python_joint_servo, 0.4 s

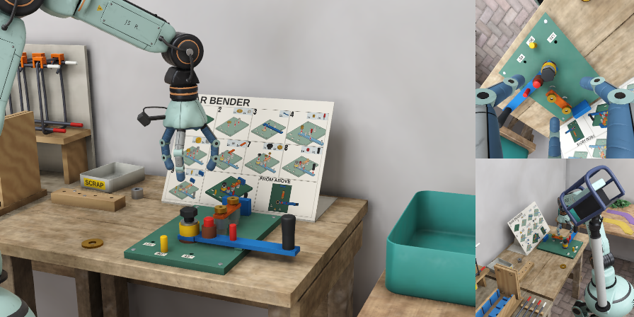R joints 39 7 103 7 61 -57, 337 -263 160, 0 -1 -100, 96 26 0, 92, tips 0 -59 147, 45 26 147, -45 26 147. Torso joints 164. Base. Camera -929 -970 570, 88 41 -26, 42 -91 -2
arm.servo_j([0.675, 0.114, 1.806, 0.130, 1.073, -0.994])
arm.gripper.move(0.092)
arm.move_thumb(0.000, -0.059, 0.147)
arm.move_index(0.045, 0.026, 0.147)
arm.move_middle(-0.045, 0.026, 0.147)
torso.move(0.164)
base.move(0.000, 0.000, 0.000)

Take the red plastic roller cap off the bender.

arm.servo_j([0.770, 0.195, 1.793, 0.151, 1.018, -0.460])
arm.gripper.move(0.061)
arm.move_thumb(0.000, -0.046, 0.147)
arm.move_index(0.028, 0.016, 0.147)
arm.move_middle(-0.028, 0.016, 0.147)
